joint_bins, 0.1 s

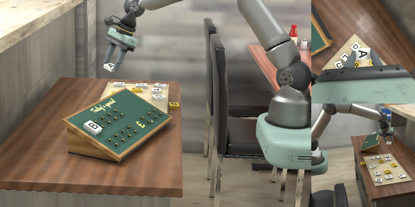R joints 40 35 40 83 -17 49 -50, 670 -112 164, 35 10 -93, 73 -66 20, 43. Torso joints 371. Camera 459 1719 590, 2 -95 -30, -100 -4 3

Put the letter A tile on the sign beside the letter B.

120 123 128 133 124 126 136 80 128
